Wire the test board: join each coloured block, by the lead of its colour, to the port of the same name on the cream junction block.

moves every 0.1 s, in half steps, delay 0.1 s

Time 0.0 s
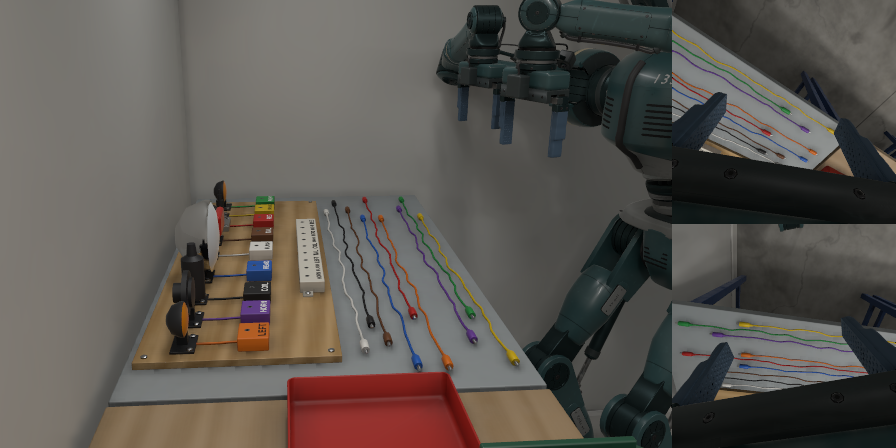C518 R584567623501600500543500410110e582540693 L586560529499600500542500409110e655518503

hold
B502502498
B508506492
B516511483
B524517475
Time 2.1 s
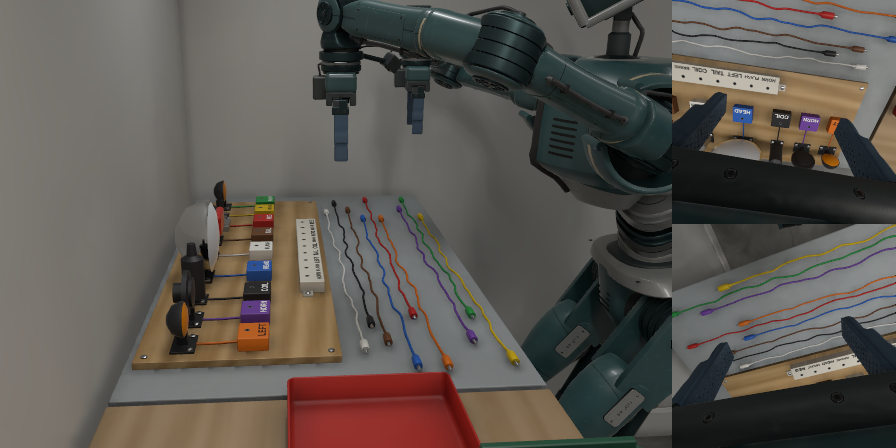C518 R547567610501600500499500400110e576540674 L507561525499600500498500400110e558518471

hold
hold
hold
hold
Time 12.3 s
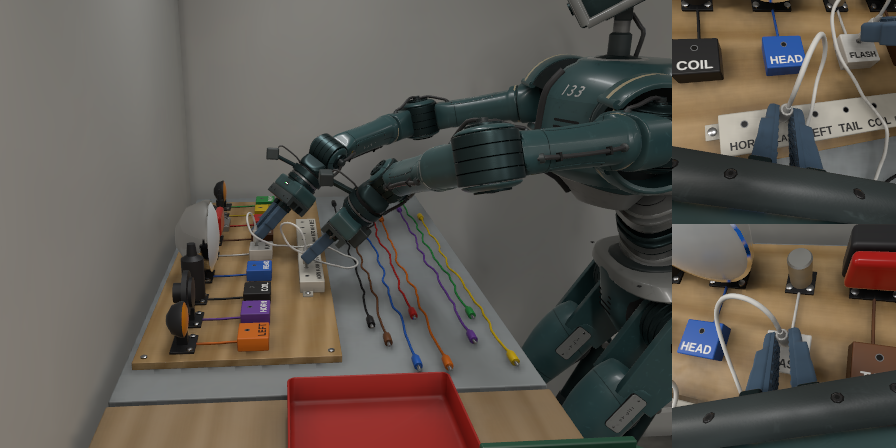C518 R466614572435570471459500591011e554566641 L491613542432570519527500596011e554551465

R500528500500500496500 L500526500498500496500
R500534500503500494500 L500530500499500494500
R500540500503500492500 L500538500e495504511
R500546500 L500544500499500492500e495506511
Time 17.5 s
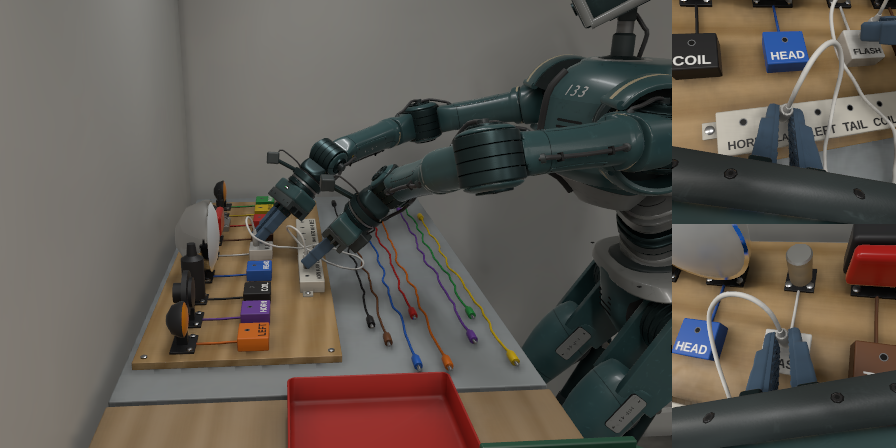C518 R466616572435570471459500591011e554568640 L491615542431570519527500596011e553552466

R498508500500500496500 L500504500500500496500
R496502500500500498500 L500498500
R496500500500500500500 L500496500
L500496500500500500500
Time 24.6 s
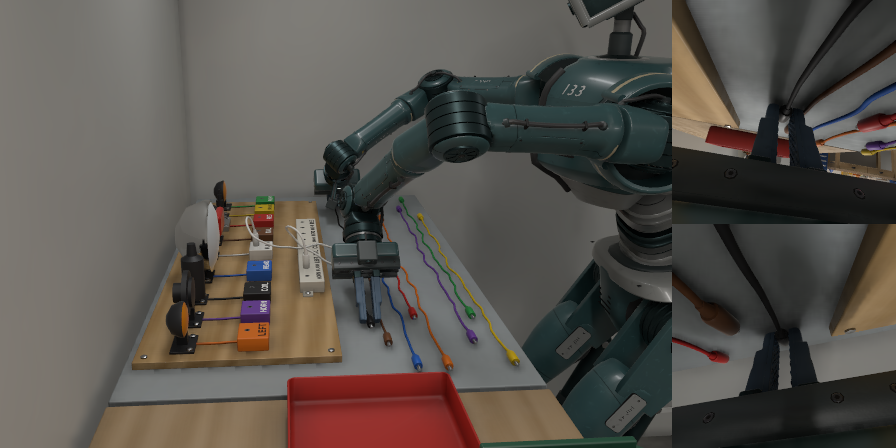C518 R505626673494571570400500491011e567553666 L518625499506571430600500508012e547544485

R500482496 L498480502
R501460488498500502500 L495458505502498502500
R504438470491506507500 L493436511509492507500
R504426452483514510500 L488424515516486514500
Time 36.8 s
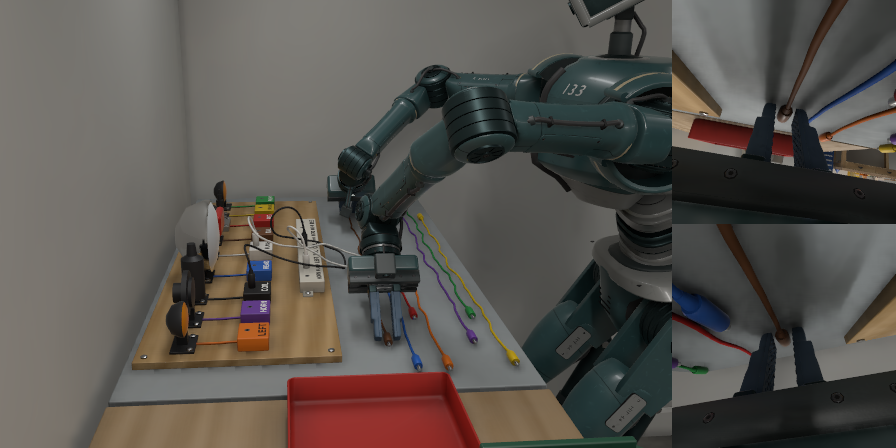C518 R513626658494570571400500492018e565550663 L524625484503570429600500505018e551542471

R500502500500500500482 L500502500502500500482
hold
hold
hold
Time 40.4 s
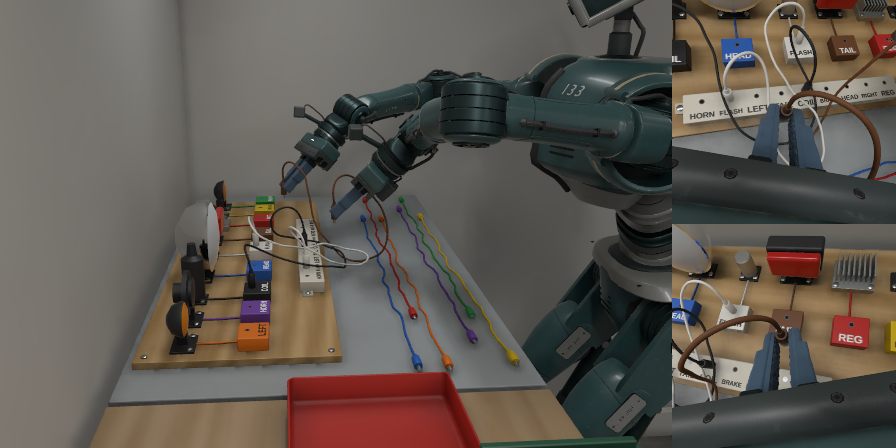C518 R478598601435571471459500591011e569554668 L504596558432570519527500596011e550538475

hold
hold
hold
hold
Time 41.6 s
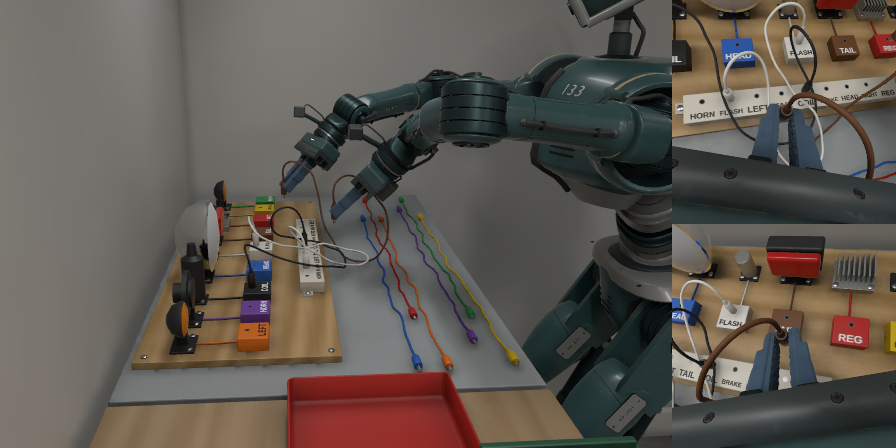C518 R478598601435571471459500591011e569554668 L504596558432571519527500596011e550538475

hold
hold
R479500491 L479500506
R458502481 L456502511
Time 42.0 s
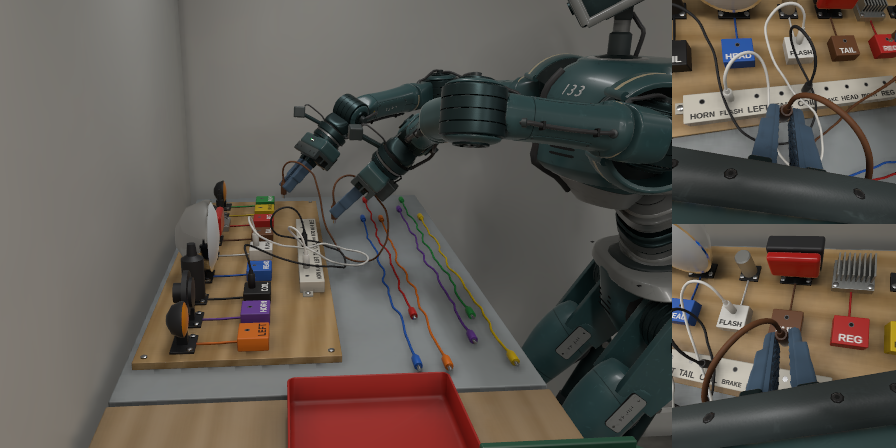C518 R477598601435571472459500591011e569554668 L504596558432570519527500596011e550538475

R450514478 L448514514e491508525
R452526480 L450526514e491514525
R463540485 L462540512e491524523
R477550489 L475550507
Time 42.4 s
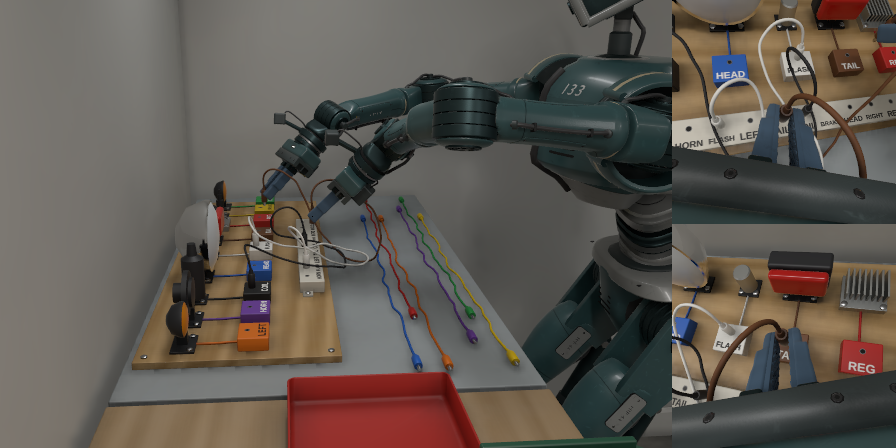C518 R467602597436571471459500591011e562556660 L493600561432571519527500596011e549540480

R487546494 L485544504
R494536497 L494538501
R498528498 L500530500
R500522500 L502522500
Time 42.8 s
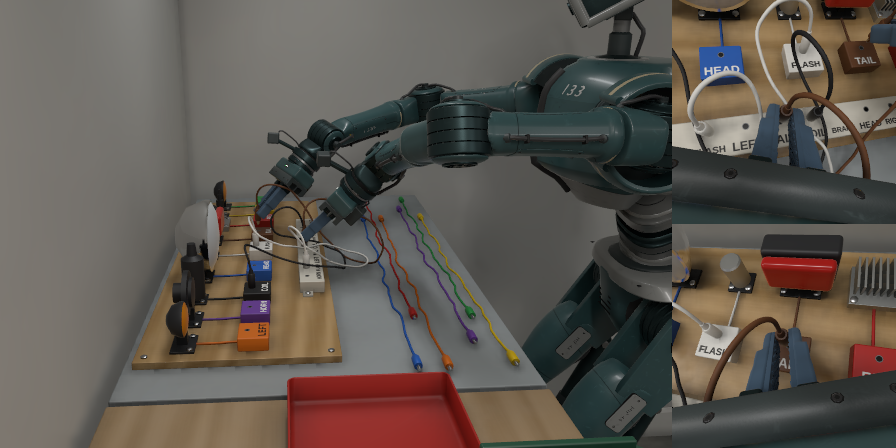C518 R464611595435571471459500591011e560561655 L490610561432571519527500596011e547547483

R500516502 L500516500
R500512500 L500512500
R500514500 L500514500500500498500
R500520498500500498500 L502520500
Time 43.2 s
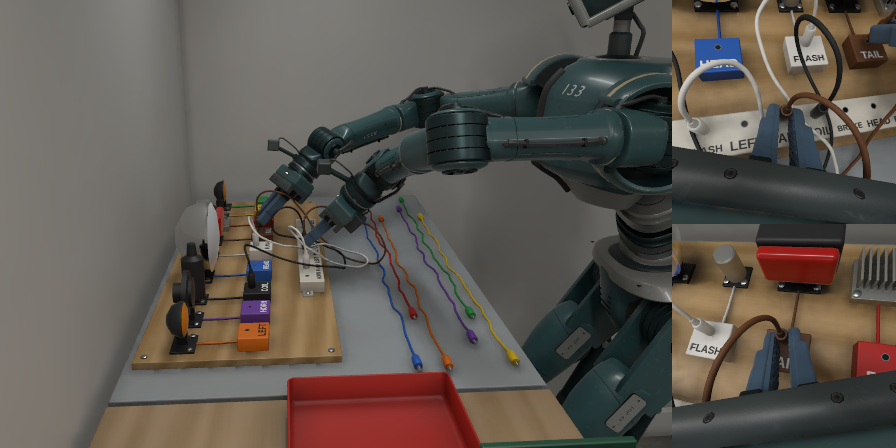C518 R464615596435571472459499591011e560563655 L490613562431570519527500596011e547549483

R500524498500500496500 L500524500498500496500
R500528498501498494500 L500532500
R500534498 L500538500499500492500
R500536498503500494500 L500542500e497508510
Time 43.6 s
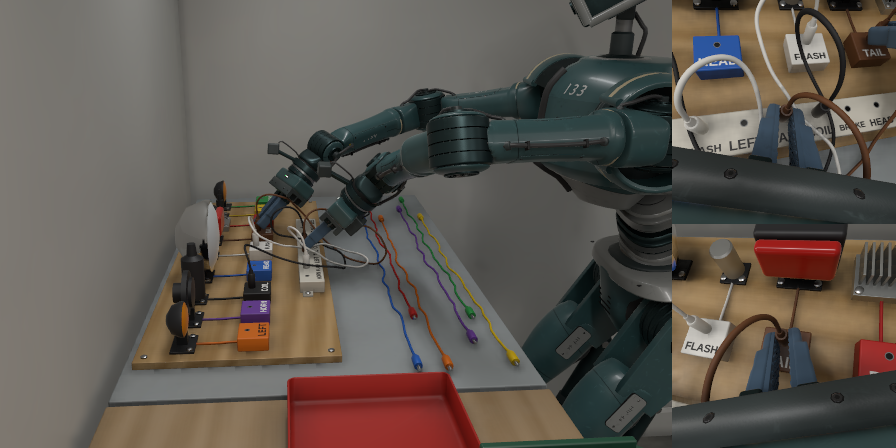C518 R464617596436571471459500591011e560564654 L490614562431570519527500596011e547550484

R500536498e495502491 L500536500e499506508
hold
hold
hold
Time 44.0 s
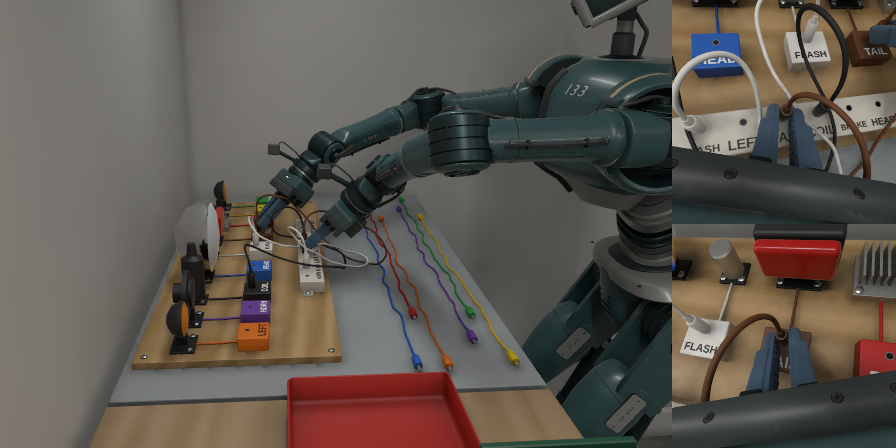C518 R464617596435570472459499591011e559563654 L490615562431570519527500596011e547550485

R500524500501500494500 L500522498
R500512500500500496500 L500510498498500496500
R500504500500498498500 L500502498
R500498500 L500498498500500498500
R500498500500500500500 L500496498
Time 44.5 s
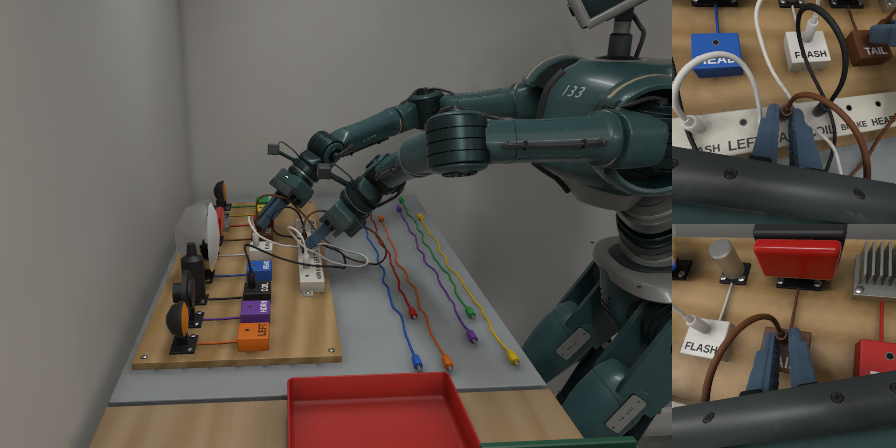C518 R464617596435571471459500591011e560563655 L490615562432570519527500596011e547550484

hold
hold
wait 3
R502496500
hold
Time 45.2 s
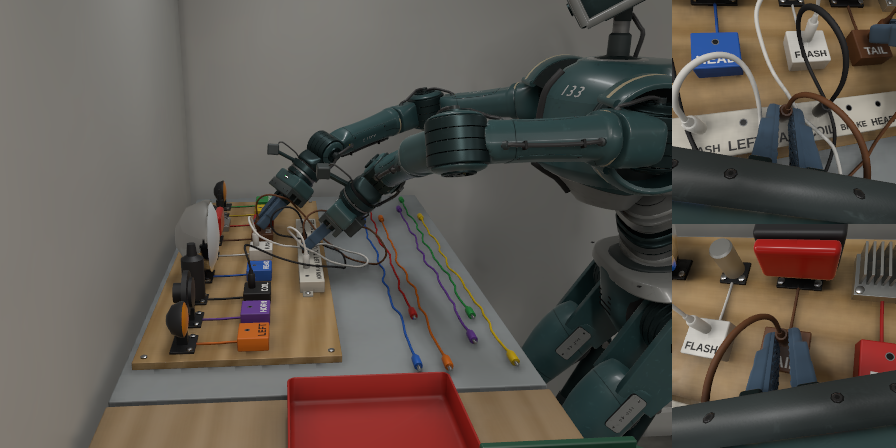C518 R464617596436571471459500591011e560563655 L490615562432571520527499596011e547550484

hold
R502496500500500500510 L500496498500500500510
hold
hold
R500502500
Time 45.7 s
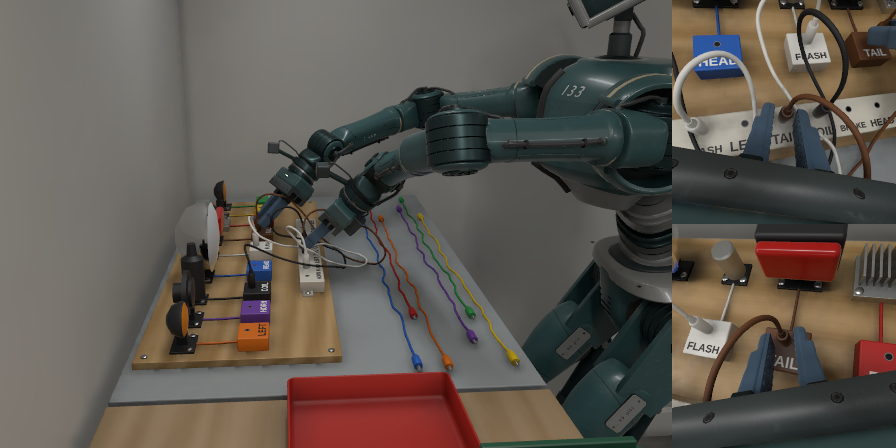C518 R464616595435571471459500591021e560563655 L490614561432571520527499596021e547550483

R504492502 L504492498
R513474506 L513474494
R527452513504498498500 L524452483496502498500
R542436521511494493500 L534438466491506493500e515442462
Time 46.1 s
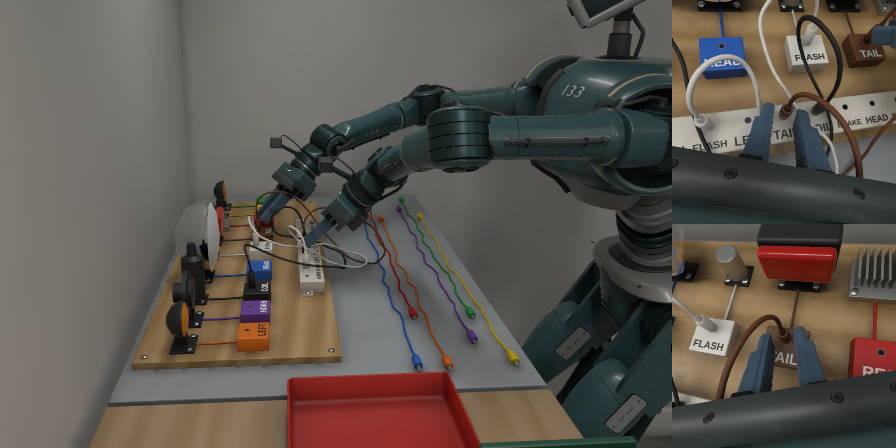C518 R466612597436571471459500591021e561561657 L492610560432571519527500596021e548548482

R551434528520486486500 L541436447482514486500
R555446531531478480500 L544446433472520479500
R557460531539474477500 L543458427465526472500
R556468533541474475500 L542468422463528469500
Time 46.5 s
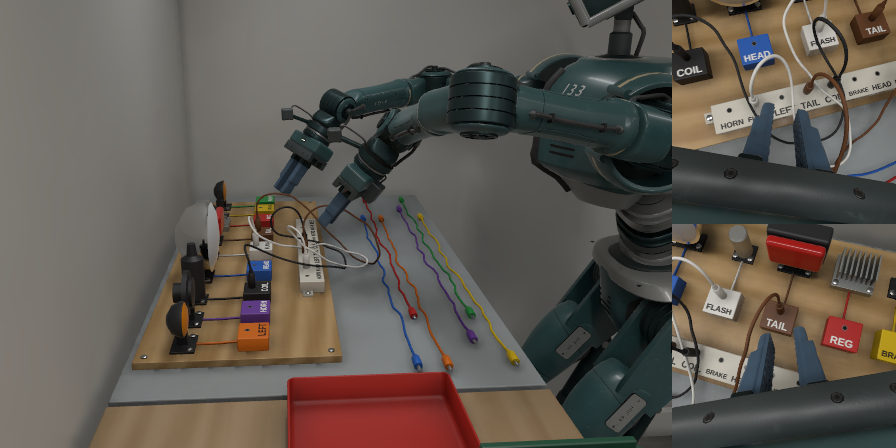C518 R478599603447582478447488584021e564551663 L501597548444581514539511591021e552534472

R556476535541474475500 L542474419463528469500
R558482533539474475500 L543482415461526469500
R560488536541474475500 L543488411462526467500
R560492538541472475500 L543492409464528467500
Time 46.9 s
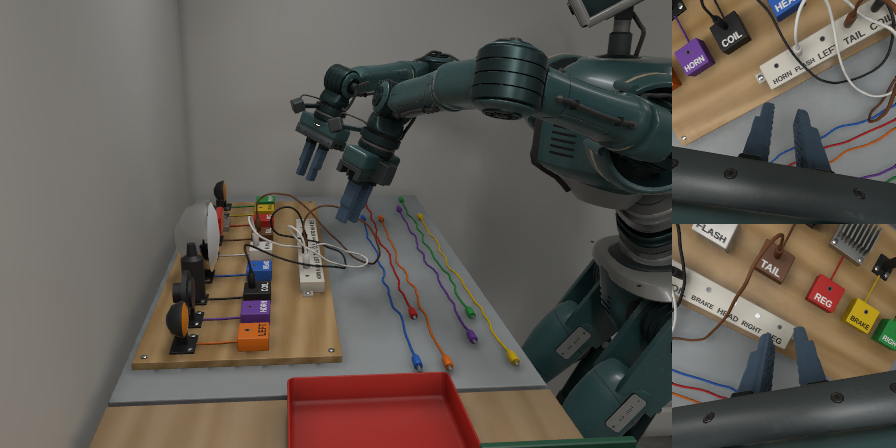C518 R490593610466594497429476566021e565543663 L510592530465594499561524576021e558526464

R558498535542472473500 L542496406463528469500
R558502535541474475500 L540502406461526469500e516486484
R556508535539474475500 L539508408461526469500e514488488
R552510533539474475500 L539510412463528469500
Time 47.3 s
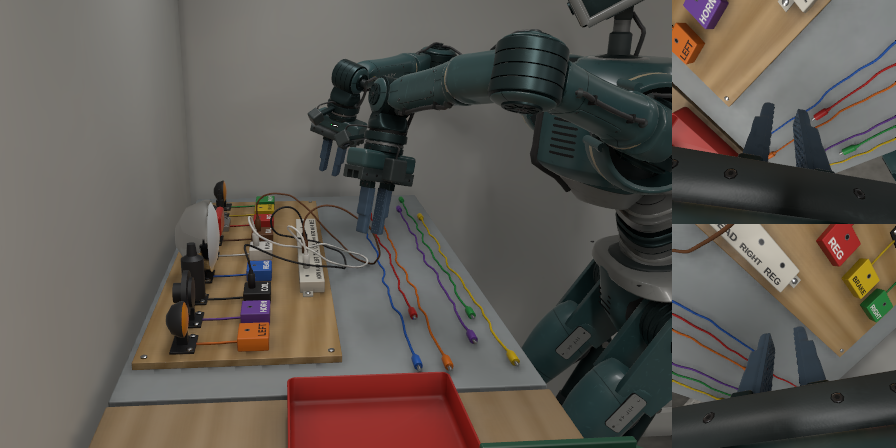C518 R503593618482596521413474541021e565538662 L519591509485596477580525554021e563524459

R551514530541474475497e492486485 L537514414463528469497
R547516530541474477500e490488483 L532518419461526469500
R543520527539474477500e489486478 L529520427461526469500
R540526523539476477500e484478468 L526524435463526469500
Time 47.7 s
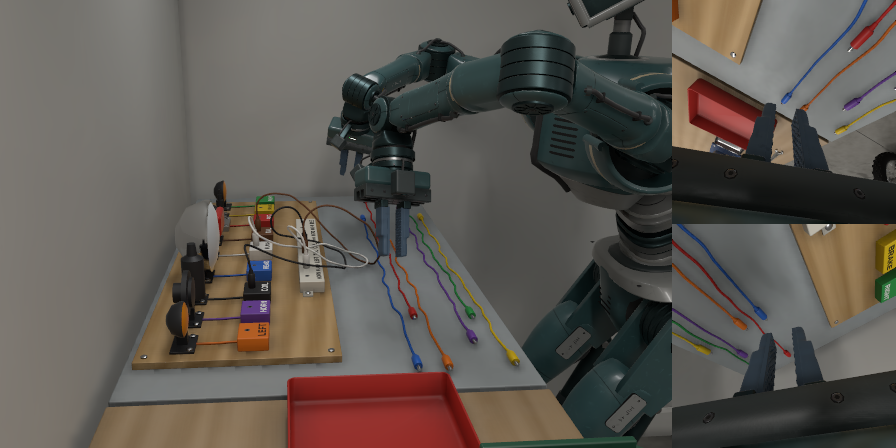C518 R514596625492588547403483515018e564535659 L527595491499588452594517529018e564524456

R534528520537476478500 L523528442467524474500
R530532518533480480500 L520534450471522476500
R522536515524486485500 L515536463478516483500
R513536510513492492500 L509536477489508491500
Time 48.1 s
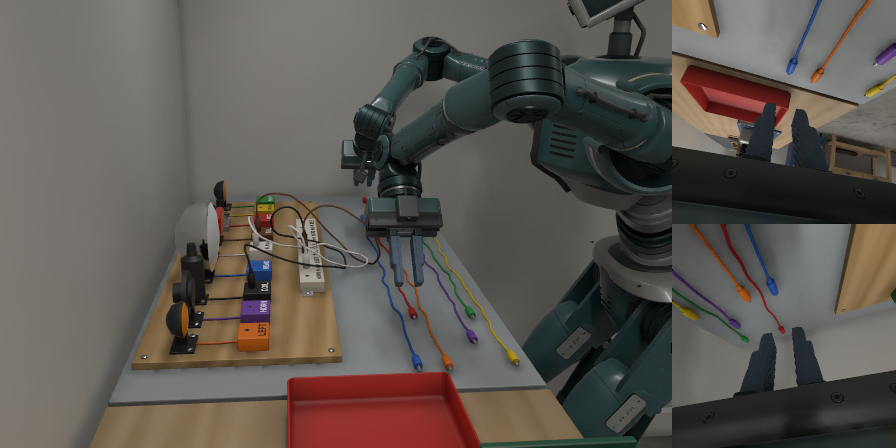C518 R522603630495573568400497495018e560534653 L532602479505573432600502510018e562526458

R506528503 L505526489
L502510496500500500500
R500502500500500500500 L500502500
hold
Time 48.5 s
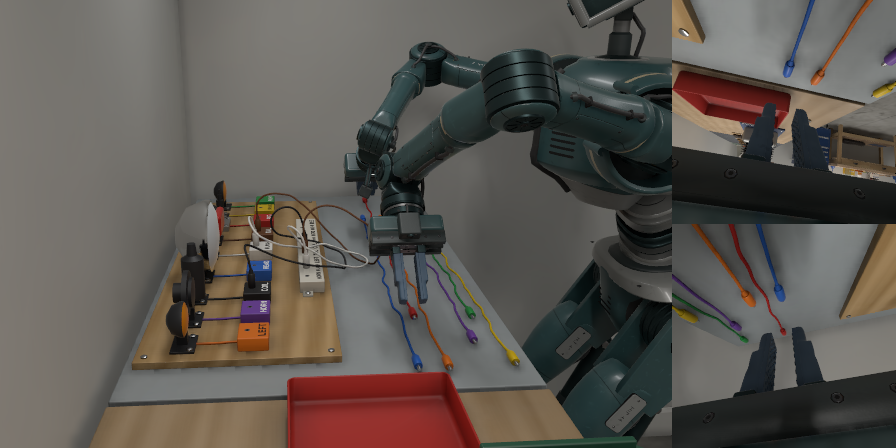C518 R523607631495571571400500493018e558536652 L533606476505571430600500507018e561529459

R500500500
hold
hold
R500502500
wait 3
R498514514 L502514486
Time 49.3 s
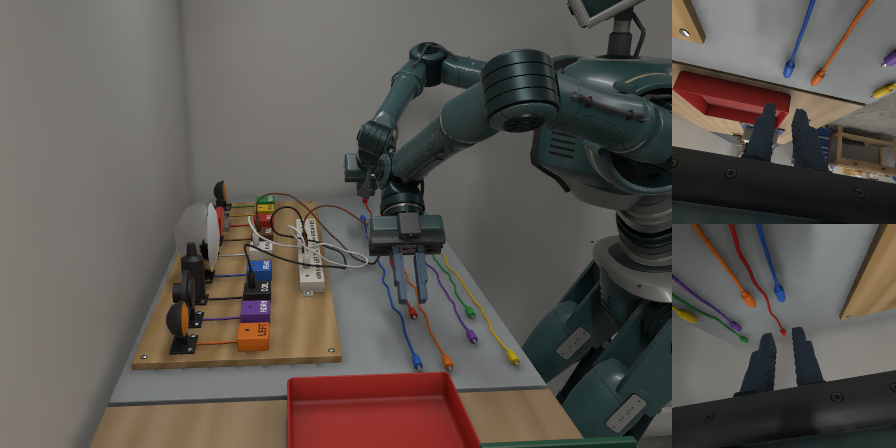C518 R523608631495571571400500493018e558537652 L533606476505571430600500508018e561529459

R496530530 L503532472
R496544536 L504546466
R496550534 L502550468
R499550528 L503550472
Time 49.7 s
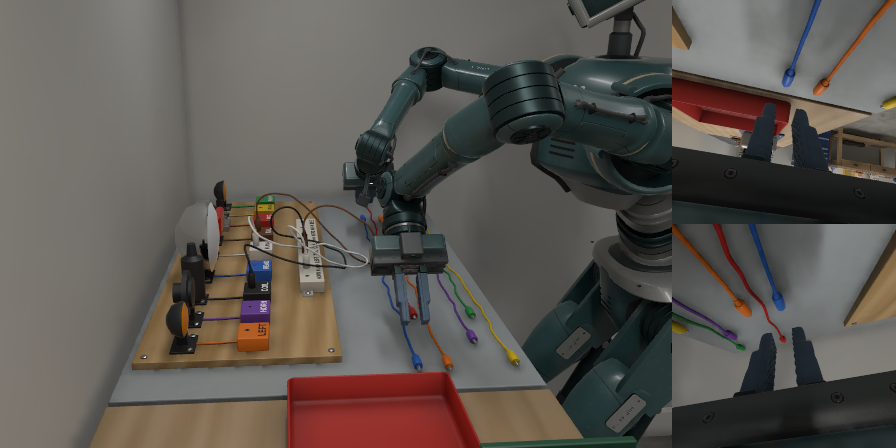C518 R522615637495571571400500493018e559539654 L533614470505571430600500508018e561532456

R500546520 L502546480500502500500e502536486
R499538512 L501540488e499534492
R499530506 L501530494e498524496
R500522502 L500520500e498520498
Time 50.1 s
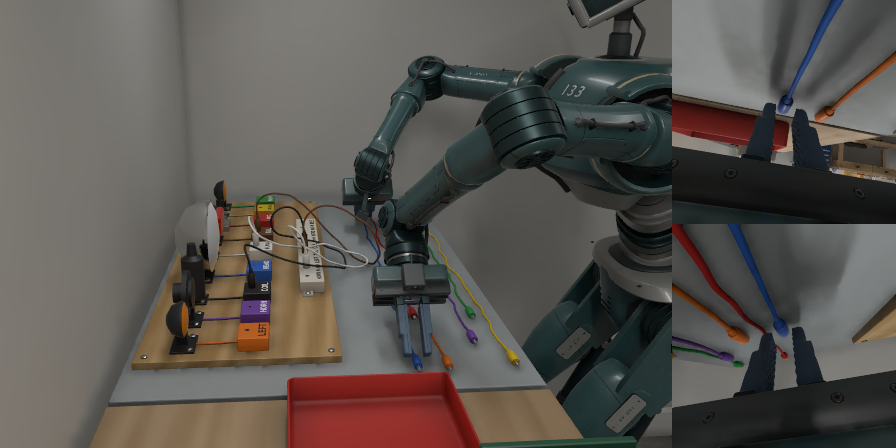C518 R522624641495571571400500493018e559545655 L534623467505571430600500507018e561539454

R500514500 L500512500e500518496
L500506500
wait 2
R500504500 L500504498
R502502498498500500482 L500502498500500500482
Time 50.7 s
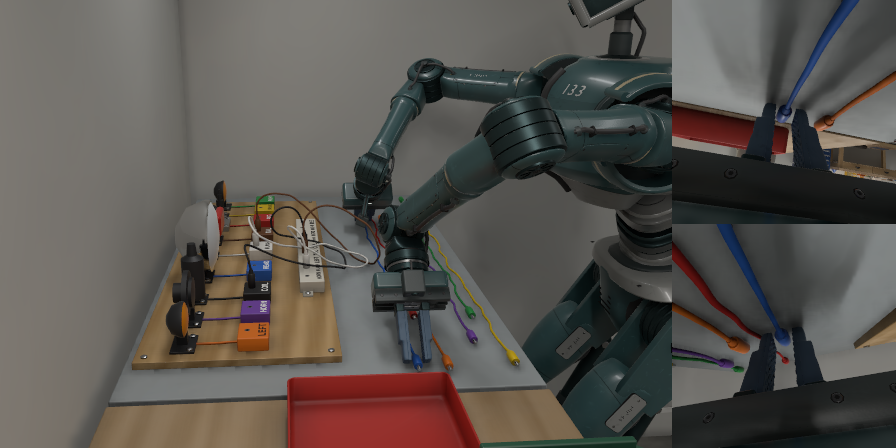C518 R522626641495570571400500493018e559546655 L534625467505571429600500507018e561543453

hold
hold
hold
R498498500 L498500500
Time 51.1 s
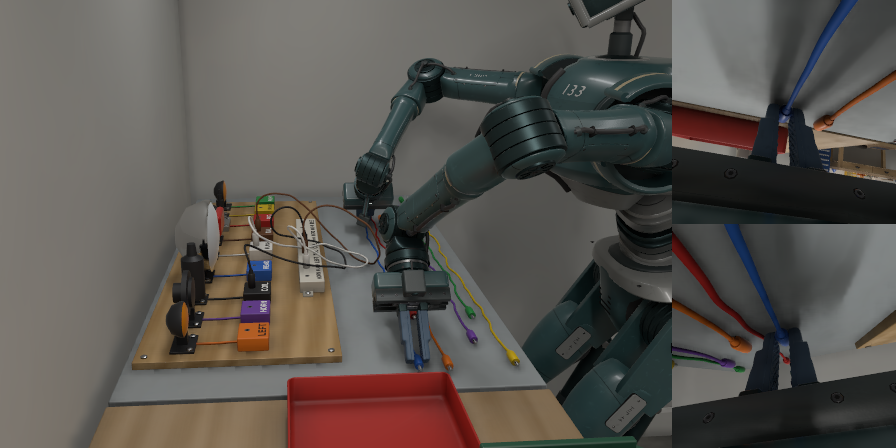C518 R522626641495571571400500493011e559546655 L534625467505570429600500507011e561543453

R498482496 L498482504
R497458490498502502500 L495460509502498500500
R498436482491508507500 L489438525509492507500
R497426473480512512500 L481426540516488514500
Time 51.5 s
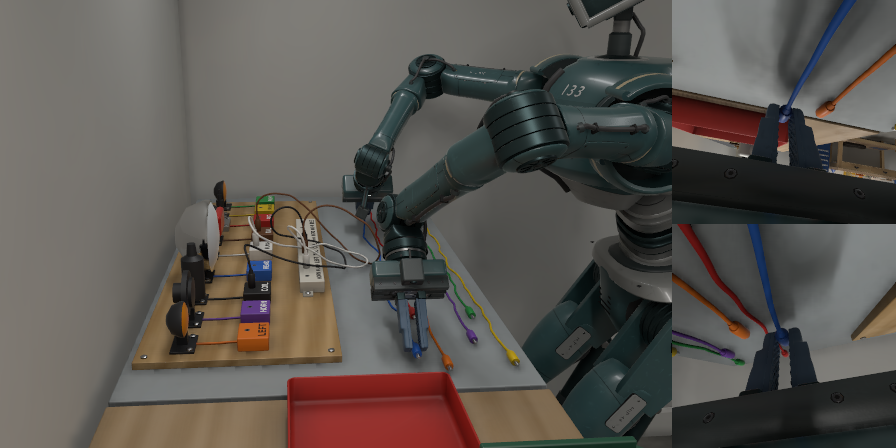C518 R522620639495572569400499495011e560544656 L533619468505572431600501508011e562540453

R496430469470518516500 L476430549526482521500
R494442467463524522500 L469442557533476526500
R492454465463526522500 L464452560535472528500
R488460462461526521500 L462458566535472528500
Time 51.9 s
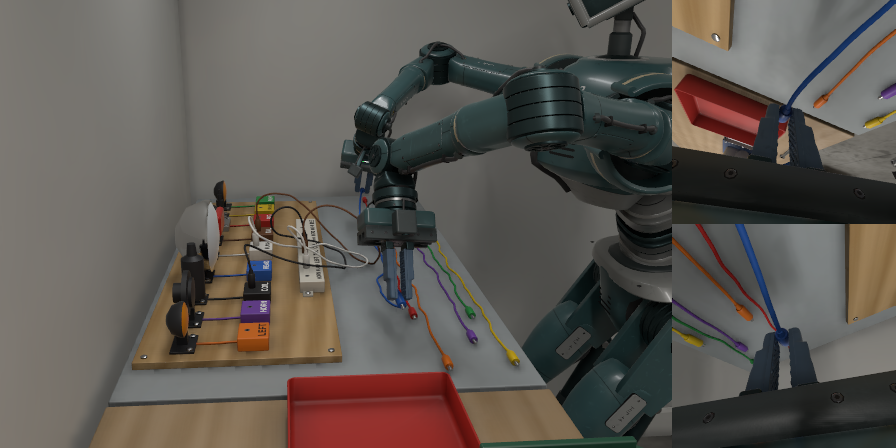C518 R521606632493586551402485512011e565537662 L527604480501585448596515525012e566534450

R489466460461526523500e525490525 L457466569535474528500e502486502
R489472458461526523500e525494525 L455472573535474528500
R487476456461526523500e523500523 L452476577537474531500
R485480458461524523500 L450480579537474531500
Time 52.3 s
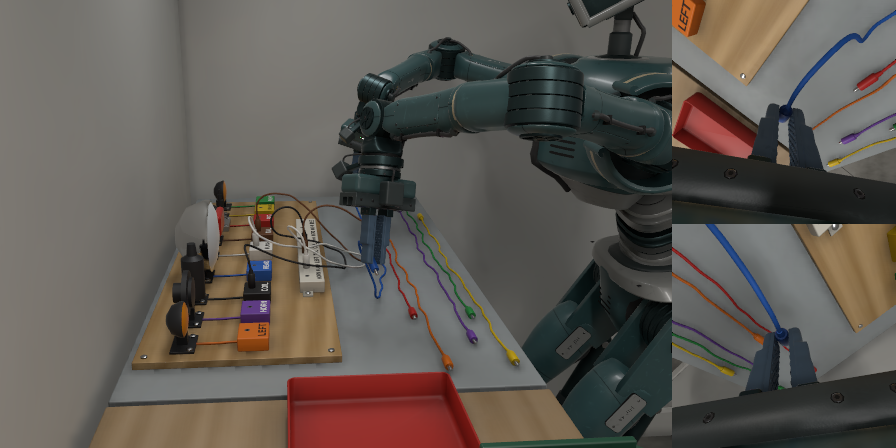C518 R518598623485595526410476537011e571535668 L517597496489595472583524550012e566531451

R483482458461524523500 L448482578537474531500
R483488456461526523500 L448486578535474528500
R483492456461526523500 L448492576535474528500
R483494460461524523500 L449496574537474531500e486508514
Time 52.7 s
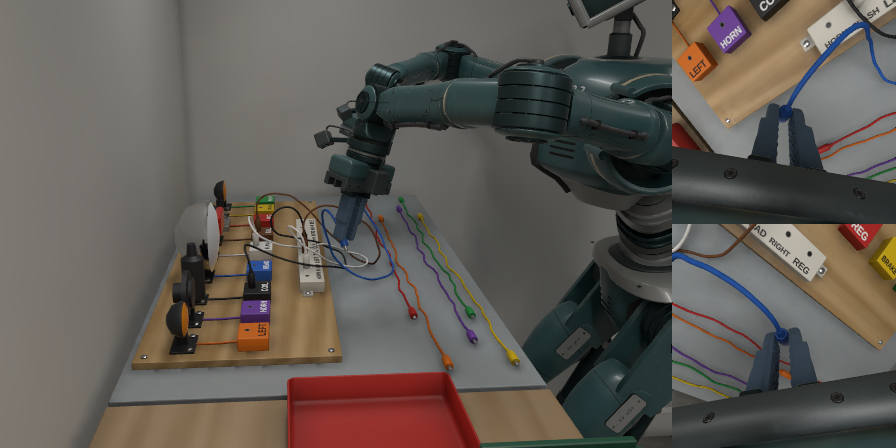C518 R515595613470595502425476562011e575537672 L506593513471595494565524572012e563532454

R483498462461524523500 L449498570537474531500
R481500461461526523500 L450500566535474530500
R480504465461526523500 L450504562535474530500
R480506467461524523500 L453506557535474530500
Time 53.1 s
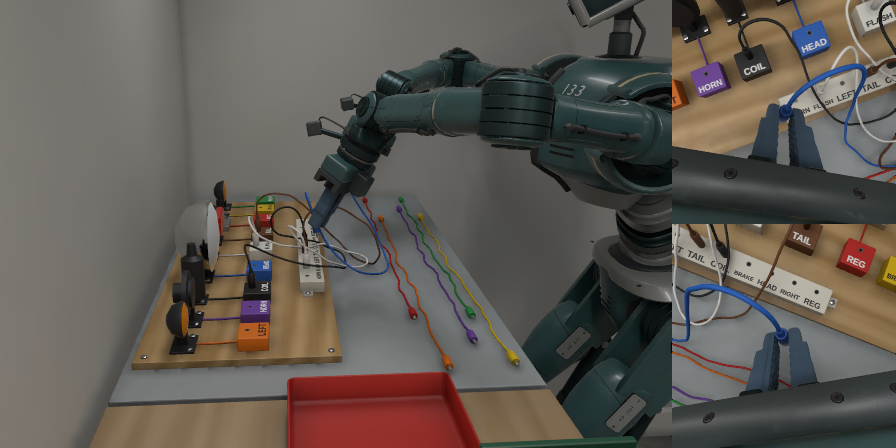C518 R510594605452586482443485581011e579542676 L495593529449586511544515589012e560535458

R477508471465522522500 L454510551531478526500
R477510473472518517500 L454512545526482521500
R474514479483512510500 L458514531514490514500
R473514487491506505500 L468514518505496507500
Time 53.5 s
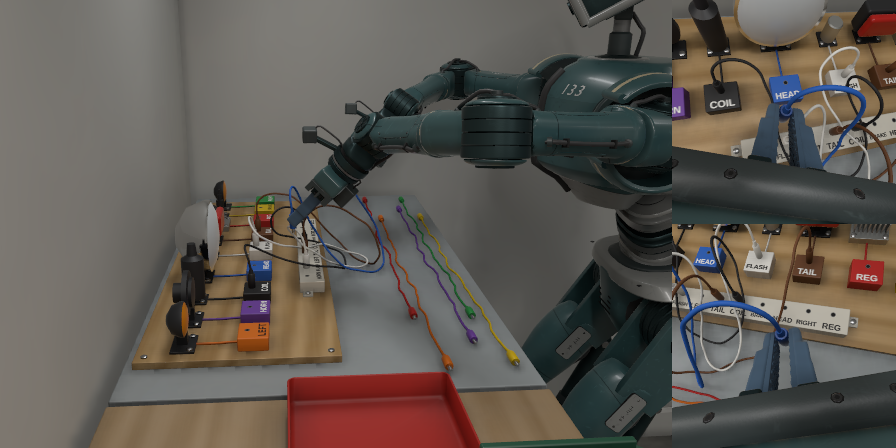C518 R506596598437572471457499590011e581548678 L485595540433572519528501596012e555542463

R483508494 L483508506
hold
hold
hold
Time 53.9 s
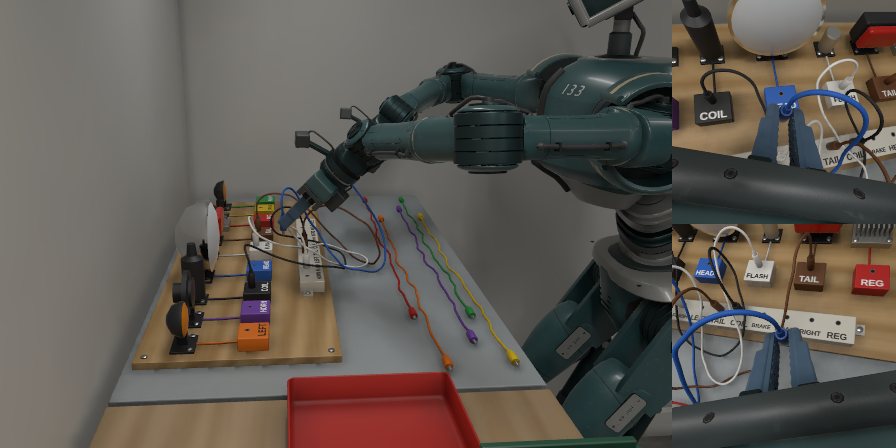C518 R502598597436571471459500591011e578550676 L481596541432570519527500596012e554545465

R500500500
hold
L500500500
R498500500
R488500501
R480504500e489496491
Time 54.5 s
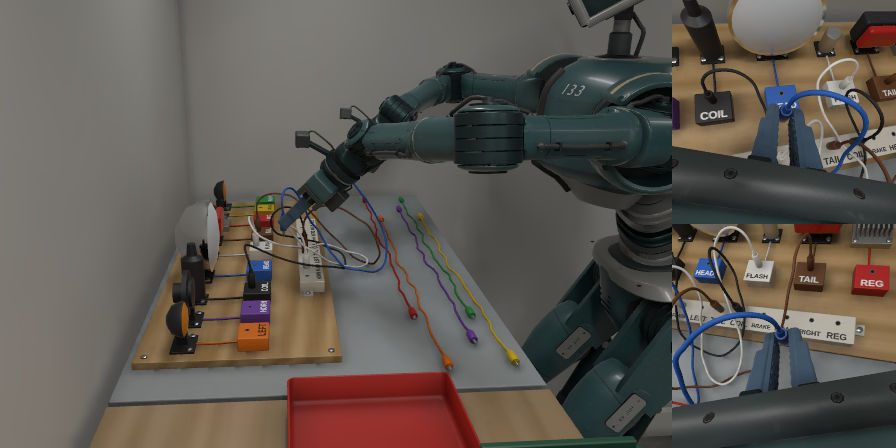C518 R502598597436571471459500591011e578550676 L481596541432571519527500596012e554545465

R474516495e482500486
R469528492e478508483
R469544490e476516479
R471550488
